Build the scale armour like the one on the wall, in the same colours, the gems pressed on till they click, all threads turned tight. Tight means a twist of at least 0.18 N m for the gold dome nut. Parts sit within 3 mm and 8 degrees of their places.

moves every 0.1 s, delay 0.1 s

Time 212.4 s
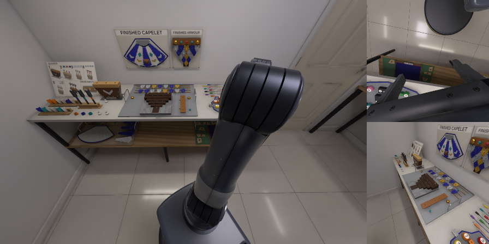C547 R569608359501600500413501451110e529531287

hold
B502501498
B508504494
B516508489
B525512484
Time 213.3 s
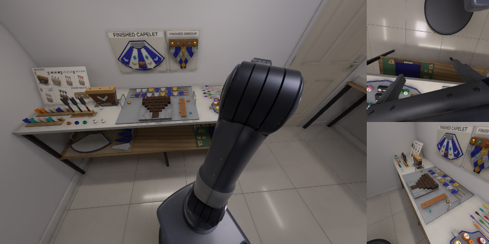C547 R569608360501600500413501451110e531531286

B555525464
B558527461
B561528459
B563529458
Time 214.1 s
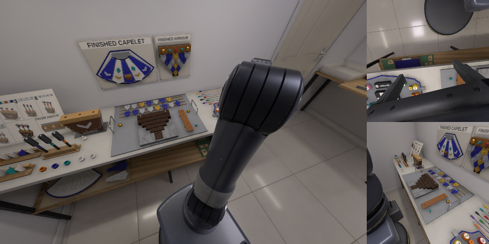C547 R569608359501600500413501451110e532531285

B552524465
B546521469
B541519472
B534516477
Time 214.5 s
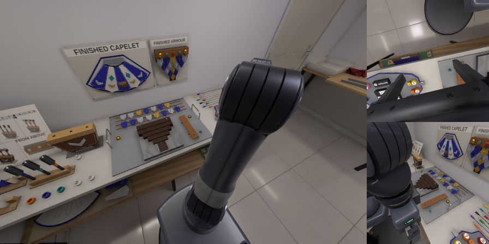C547 R569608359501600500413501451110e531531286

B526513483
B518509488
B510505493
hold
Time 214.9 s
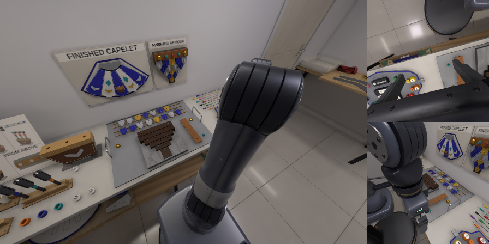C547 R569608359501600500413501451110e530531287

hold
hold
hold
hold
R490505508500500500460
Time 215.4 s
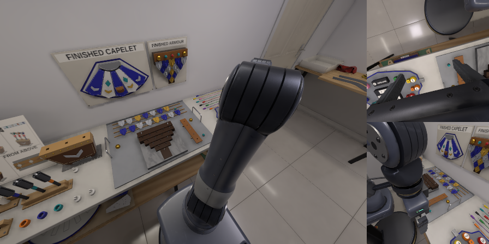C547 R569608359501600500413501451110e529531287

R479510516501500501460
R469515524502500501460
R464518528502500501460
R462519530502500501460
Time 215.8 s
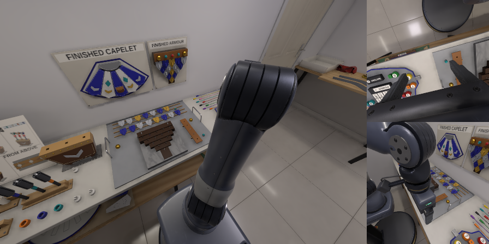C547 R563611364500600501413501451097e529532290

R462519530502500501460
R462519530502500502460
R462519530503500502460
R462519530503500501465
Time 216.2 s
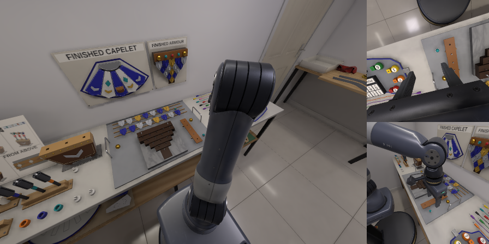C547 R544620379498600504413500451056e527534300

R462519530502500501500
R462519530502500502500
R461519530503500502500
R462518530
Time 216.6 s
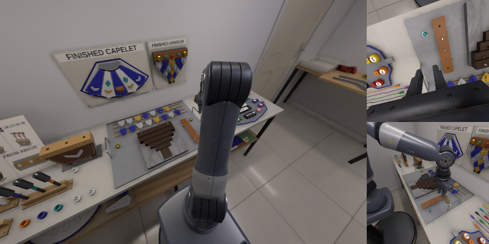C547 R527629392497600507413500451021e523539311

R462519530502500501500
R463519530503500502500
R463518529503500502500
R463518529
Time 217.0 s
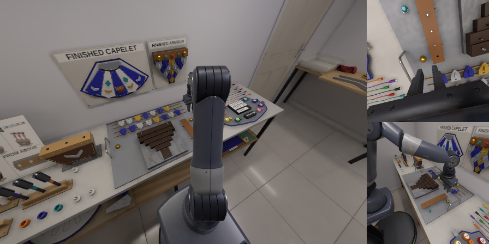C547 R510637405495599510413500451021e517546323

R463519529502500501500
R462519530503500502500
R462518530503500502500
R463518529503500502500
